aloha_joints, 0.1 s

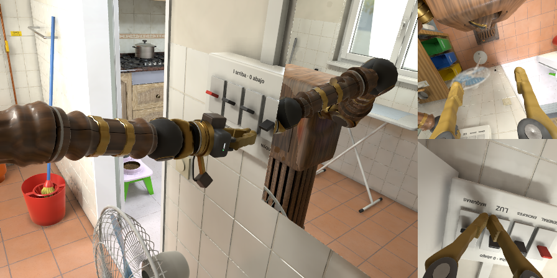R joints 135 33 26 75 14 15 -54, 752 -359 1384, 99 0 -17, 0 100 0, 0. L joints 165 -4 61 59 -13 -109 57, 297 -33 1537, 0 0 -100, 0 100 0, 100. Torso joints 549. Camera 299 -794 1649, 57 71 -41, 80 -60 8
[2.886, -0.070, 1.072, 1.036, -0.219, -1.908, 0.990, 1.00, 2.363, 0.573, 0.446, 1.309, 0.246, 0.261, -0.949, 0.00, 0.549]

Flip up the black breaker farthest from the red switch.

[2.886, -0.068, 1.071, 1.037, -0.220, -1.909, 0.989, 1.00, 2.348, 0.612, 0.446, 1.233, 0.216, 0.177, -0.956, 0.00, 0.549]
